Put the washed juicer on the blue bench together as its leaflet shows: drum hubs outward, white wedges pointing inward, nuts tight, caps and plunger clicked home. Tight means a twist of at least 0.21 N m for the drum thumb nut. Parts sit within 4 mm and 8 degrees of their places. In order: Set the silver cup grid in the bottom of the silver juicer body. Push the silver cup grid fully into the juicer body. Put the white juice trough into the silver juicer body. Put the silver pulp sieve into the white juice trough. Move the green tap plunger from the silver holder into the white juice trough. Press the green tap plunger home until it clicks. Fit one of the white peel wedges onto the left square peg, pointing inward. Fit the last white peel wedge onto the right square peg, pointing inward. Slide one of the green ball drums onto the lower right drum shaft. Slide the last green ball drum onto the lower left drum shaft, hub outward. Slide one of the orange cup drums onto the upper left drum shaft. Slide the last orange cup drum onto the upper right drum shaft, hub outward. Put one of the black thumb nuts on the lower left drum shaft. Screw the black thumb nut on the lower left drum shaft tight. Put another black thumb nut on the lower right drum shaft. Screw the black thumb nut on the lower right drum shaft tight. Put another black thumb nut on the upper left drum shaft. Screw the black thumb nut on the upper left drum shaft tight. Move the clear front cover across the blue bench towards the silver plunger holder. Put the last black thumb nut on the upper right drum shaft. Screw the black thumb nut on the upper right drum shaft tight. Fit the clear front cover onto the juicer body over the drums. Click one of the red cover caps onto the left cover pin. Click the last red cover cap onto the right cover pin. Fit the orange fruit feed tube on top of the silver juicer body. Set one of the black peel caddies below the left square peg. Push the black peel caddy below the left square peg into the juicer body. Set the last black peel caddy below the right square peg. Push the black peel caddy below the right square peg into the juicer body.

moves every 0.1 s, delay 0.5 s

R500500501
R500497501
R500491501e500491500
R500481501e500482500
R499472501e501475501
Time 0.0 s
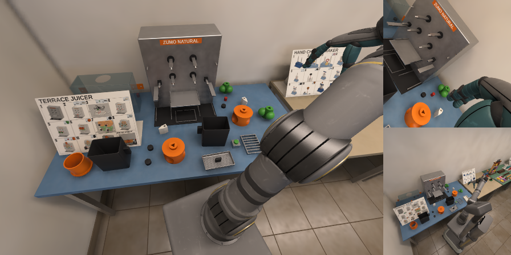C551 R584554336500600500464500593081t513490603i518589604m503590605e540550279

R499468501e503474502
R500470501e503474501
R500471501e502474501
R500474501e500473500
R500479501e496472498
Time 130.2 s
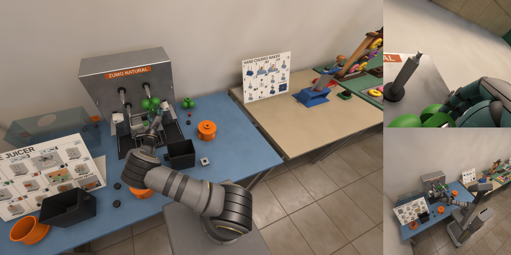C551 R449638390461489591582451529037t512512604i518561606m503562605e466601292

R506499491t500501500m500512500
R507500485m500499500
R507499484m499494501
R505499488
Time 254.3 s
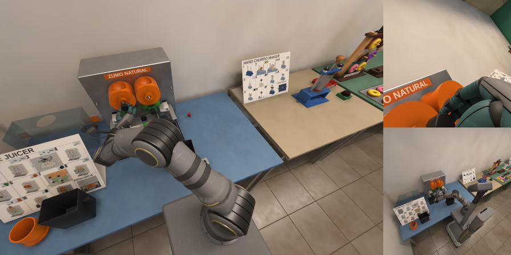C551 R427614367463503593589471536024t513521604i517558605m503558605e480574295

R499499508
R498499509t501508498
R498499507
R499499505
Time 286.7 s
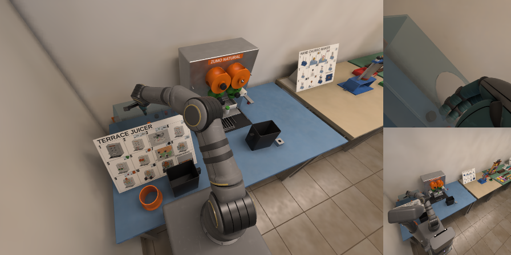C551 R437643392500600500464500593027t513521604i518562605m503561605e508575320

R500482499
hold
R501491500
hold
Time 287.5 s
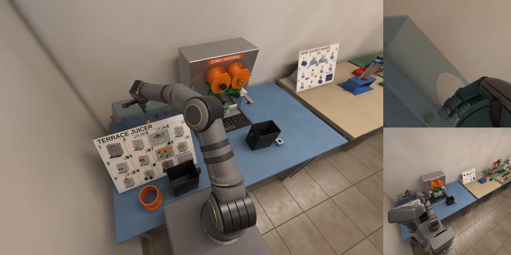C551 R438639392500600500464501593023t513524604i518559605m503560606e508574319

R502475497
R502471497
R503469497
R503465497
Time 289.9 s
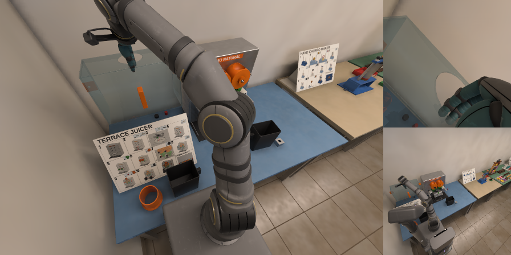C551 R452565363500600501463499593023t512524604i518559605m503560606e517554296

R511498479e494500464
R510498481
R509499483
R507498489
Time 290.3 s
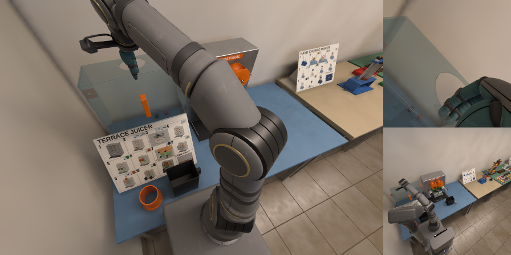C551 R457564352501600501464500593023t512524604i518559605m503560606e521549280

R504498494
hold
hold
hold
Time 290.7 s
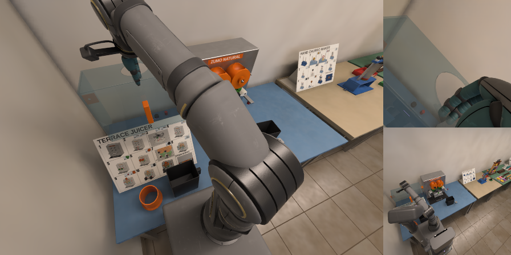C551 R460565344501600501464500593023t512524604i518559605m503560606e519548267

hold
B499496500
B497489500
B495481500
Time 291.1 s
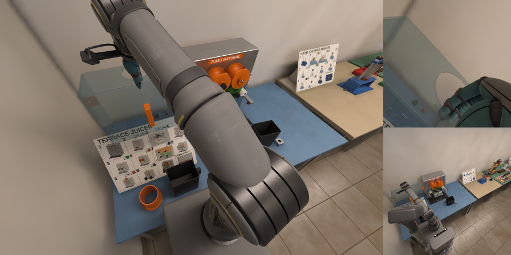C551 R461565342501600500464500593023t512524604i518559605m503560606e519549263

B493472500
B492465500
R503497501 B490458500
R502497501 B488452500
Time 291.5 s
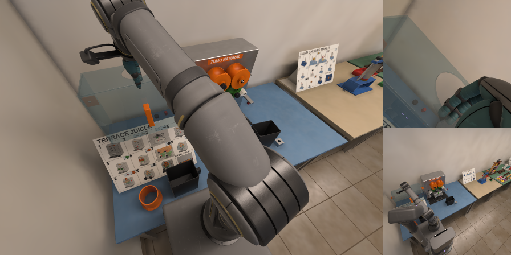C551 R461565342501600500464500593023t512524604i518559605m503560606e519549263

B487446500
B486441500
B485437501
B484435501
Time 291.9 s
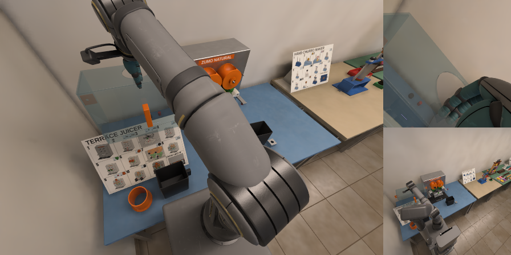C551 R462565342501600500464500593023t513524604i518559605m503560606e517549262

Rt501513496i500490497m500493497 B483433500
B483431500
B484431500
B484432500
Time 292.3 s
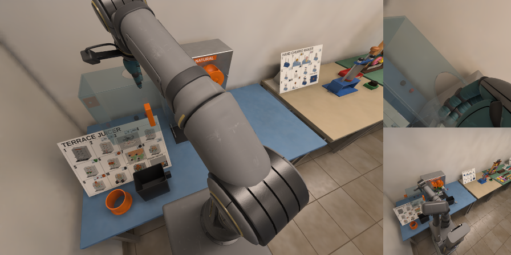C551 R462565342501600500464500593023t512524604i518559606m503560606e515549262

B484434500
B484437501
B485441501
B487446500
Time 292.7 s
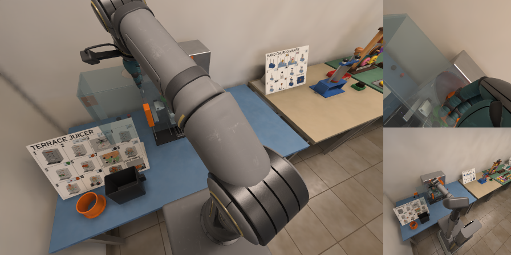C551 R461565342501600500464500593023t512523604i518559605m503560605e515549262

B489451500
B490457500
B491464500
B493472500
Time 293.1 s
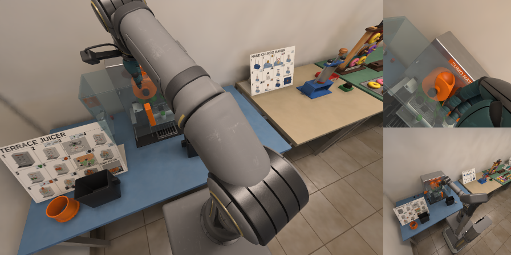C551 R461565342501600500464500593023t512523604i518559605m503559605e515549262

B495480500
B497488500
B499495500
hold
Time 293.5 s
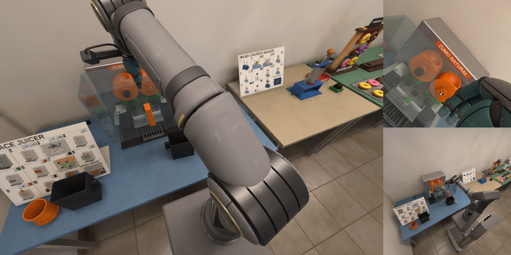C551 R461565342501600500464500593023t512523604i518559605m503559605e516549262

hold
hold
hold
R506499504500501500500
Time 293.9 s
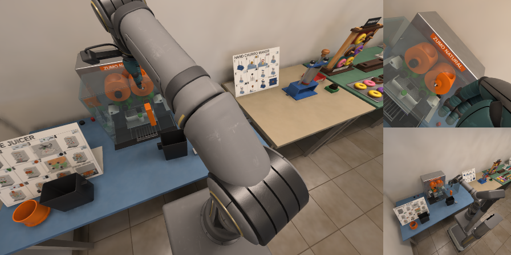C551 R461565342501600500464500593023t512523604i518559605m503559605e518549263

R511500507500503500500
R515502510501504500500
R517502512501505500500
R519503513501506500500
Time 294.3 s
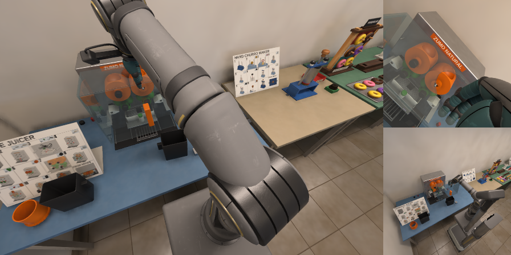C551 R461565342501600500464500593023t512523604i518558605m503559605e519549263

R520504514501506500500
R522505515501506500500
R524506516500507500500
R527507518500508501500
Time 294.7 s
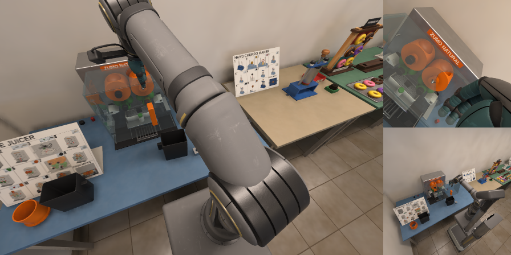C551 R464566344501600500467500594023t512523604i518559605m503559605e519549263

R529508520500508501500
R532510522501509500500
R535512524501510500500
R539516527501511500500
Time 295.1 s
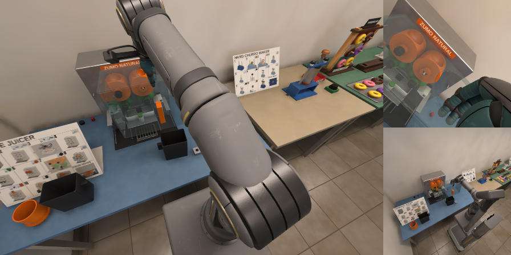C551 R471568349501600500473500596023t512523604i518559605m503559605e519549262

R542519529501512500500
R546523532501512500500
R548526533501513500500t502514496
R549530534501513500500
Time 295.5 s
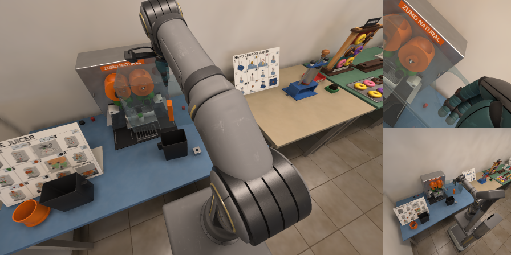C551 R480572355501600500483500599023t512523604i518559605m503559605e519549262

R548533533501513500500
R547536532501512499500
R545539531501511499500
R541544530501510500500
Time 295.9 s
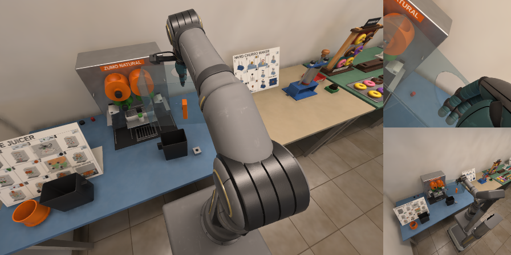C551 R494579365501600500496500600023t512523604i518559605m503559605e520549265

R537548528501509500500
R532552524501507500500
R528554521501506500500
R521553517501504500500
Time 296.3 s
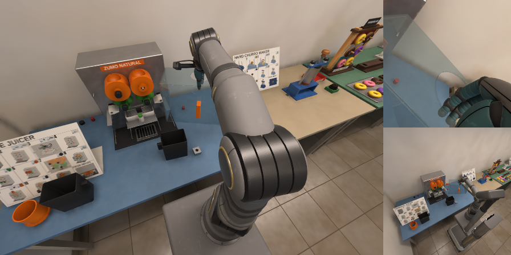C551 R509591376501600500511500599023t513523604i518559605m503559605e522548271

R515551513501503500500
R510546509
R507541507
R504535504
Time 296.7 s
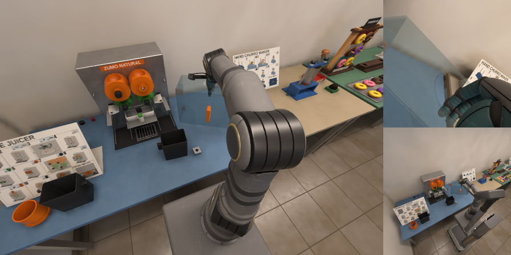C551 R521607385501600500520500598023t513523604i518559605m503559605e526549280

R502529502
R501523501e505505512
R500517500
R500510500
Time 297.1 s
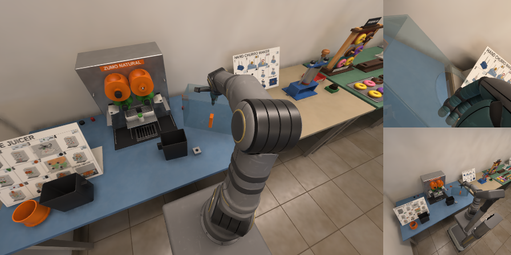C551 R527625389501600500524500597023t513523604i518559605m503559605e530551289

R500504500
hold
hold
hold
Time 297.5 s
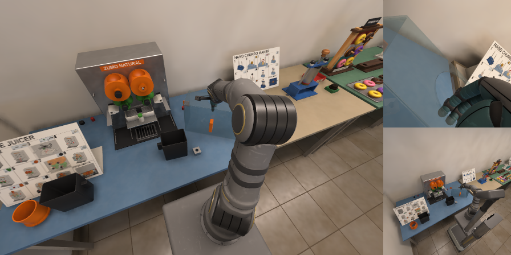C551 R528635390501600500524500597023t513523604i518559605m503559605e531552294

R500505500500500499500
R500512500
R500516500
R500513500500500500500
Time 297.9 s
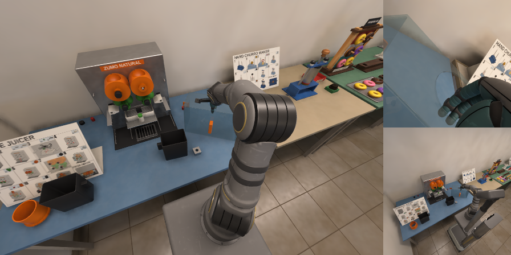C551 R527638390501600500524500597023t513523604i518559605m503559605e532553295

R500507500
hold
hold
hold
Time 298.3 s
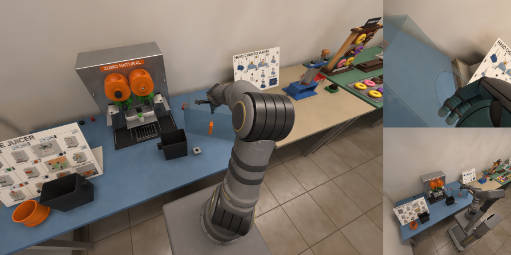C551 R527640390501600500524500597023t513523604i518559605m503559605e532553296

R501500500500501500500t500507498i500495499m500497499
Rt500499500i500499500m500499500
Ri500501500m500501500
Rt500499500i500502500m500502500
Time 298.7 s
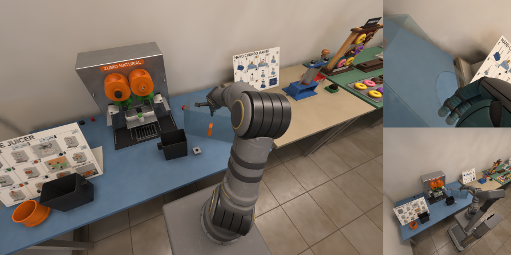C551 R527643390501600500524500597023t513523604i518559605m503559605e532554298

Rt500498500i500502500m500503500
Rt500497500i500503500m500503500
Rt500491500i500508500m500507500
Ri500506500m500505500
hold
Rt500497500
hold
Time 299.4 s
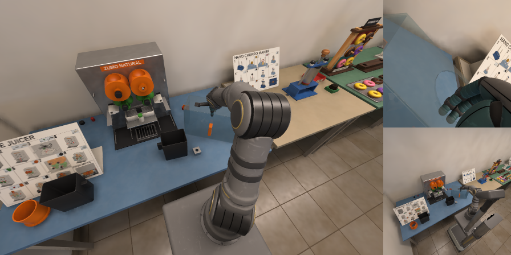C551 R528643390501600500525500597029t513520604i518561605m503562605e532554299

R500500501
R500500502
R499499503
R499494503
R499489503
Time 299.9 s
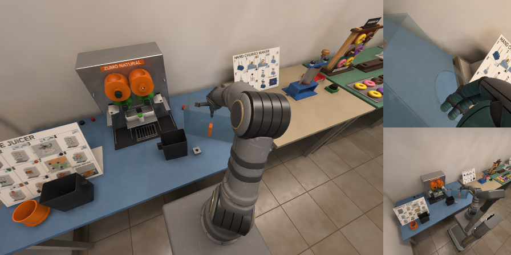C551 R528644390501600500525500597043t513512604i518567605m503567605e532554299

R499485502
R500484501
R500484500
R500484500
hold
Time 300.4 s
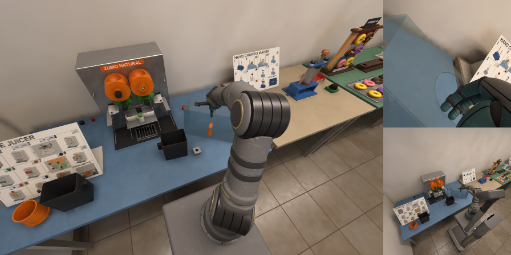C551 R527643391501600499525500597043t513512604i518567605m503567605e532555299

R500494501
hold
hold
hold
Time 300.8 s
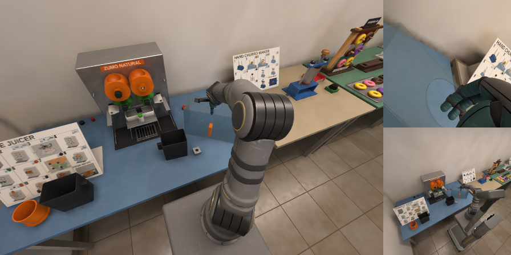C551 R527638391501600500525500597043t513512604i518567605m503567605e532554297

R479488492500497500500t500498500i499501500m501501500
R457477483500494500500
R437472476500488500500t500499500i500501500m500501500
R428475473499484500500
R424481472499480500500
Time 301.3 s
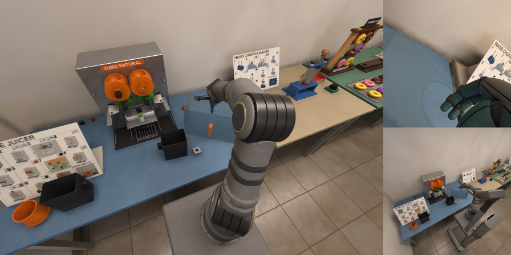C551 R527635391501600500525500597043t513512604i518567605m503567605e532553296

R423484471499478500500
R423487471499478501500
R422488471500477501500
R422489472500477501500
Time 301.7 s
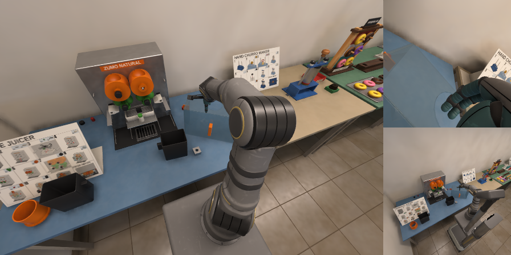C551 R516630387501600500519500598045t513510604i517568605m504568605e529551291

R421490472500476501500
R422491473500476501500
R421491474500475501500e495506522
R421492475500474501500
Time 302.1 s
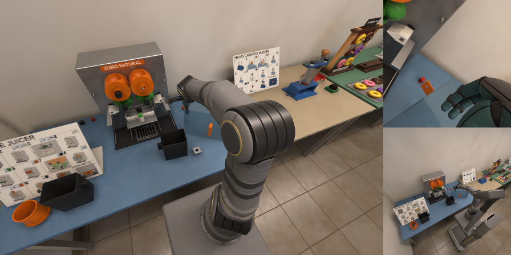C551 R491624378501600500496500600046t513510604i518569605m503568605e525549285

R421493476500473501500
R422495479500471501500
R426497483500471501500
R448499489500478501500
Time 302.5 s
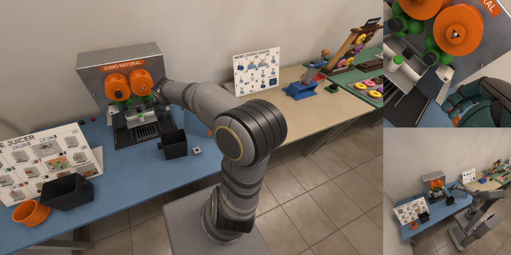C551 R466621368501600500469500595046t513510604i518569605m503568605e522550286

R472500495
hold
hold
hold
